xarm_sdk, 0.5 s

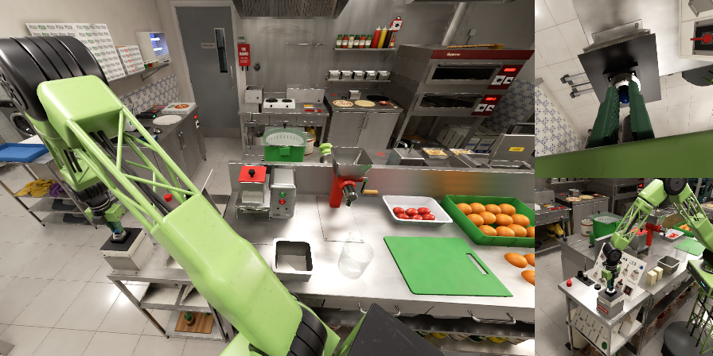R 818 167 192, 0 0 -100, -76 -64 0, 14. Camera 0 132 871, 55 -58 -60, -73 -69 0
arm.set_servo_cartesian([818.2, 166.9, 191.8, 179.8, 0.0, -49.9])
arm.set_gripper_position(117)

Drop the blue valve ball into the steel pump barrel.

arm.set_servo_cartesian([818.2, 166.5, 191.9, 179.8, 0.1, -49.9])
arm.set_gripper_position(240)
